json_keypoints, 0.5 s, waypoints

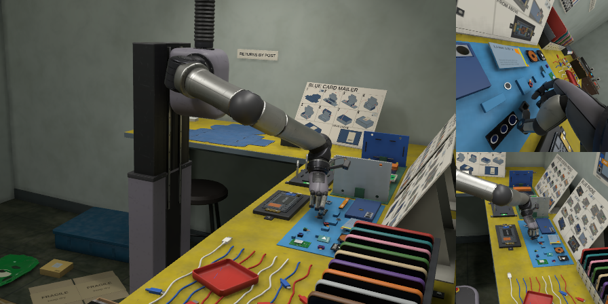R 507 -128 18, 0 0 -100, 29 -96 0, 16, tips 14 19 91, 14 59 91, 5 37 63, -8 34 56. Base. Camera 831 -1435 515, -42 88 -24, 90 44 4
{"arm": {"points": [506.6, -128.1, 137.7, 501.8, -110.3, 17.7, 512.2, -145.1, 17.7], "thumb": [14.0, 19.2, 90.6], "index": [13.9, 59.4, 91.4], "middle": [5.0, 36.8, 62.6], "ring": [-8.1, 33.5, 55.8]}, "base": [0.0, 0.0, 0.000]}

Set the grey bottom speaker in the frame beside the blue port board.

{"arm": {"points": [506.2, -128.2, 125.7, 501.2, -110.2, 5.7, 511.9, -145.4, 5.7], "thumb": [13.8, 18.7, 90.7], "index": [14.4, 59.0, 91.1], "middle": [5.0, 36.9, 62.8], "ring": [-8.1, 34.2, 55.7]}, "base": [0.2, 0.0, 0.000]}
